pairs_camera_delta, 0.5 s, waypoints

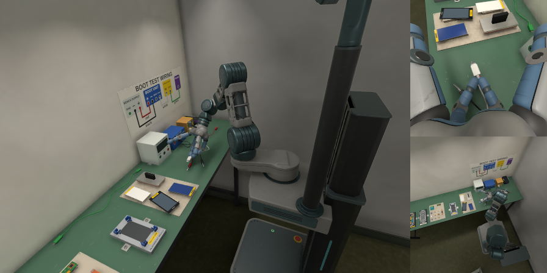R -72 91 1027, -36 93 -7, -17 1 99, 118, tips 0 -126 136, 126 0 136, 0 11 158, -12 0 158. Base. Camera 635, -9 -87 -49

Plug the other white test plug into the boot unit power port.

position x=+16 y=-39 z=+46 rotation rx=+0.8 ry=+24.9 rz=+14.6 grip=-15 thumb thumb_x=+0 thumb_y=+0 thumb_z=+0 index index_x=+0 index_y=+0 index_z=+0 middle middle_x=+0 middle_y=-13 middle_z=-7 ring ring_x=+11 ring_y=+0 ring_z=-6 | base forward=+0 left=+0 turn_left=+0.0
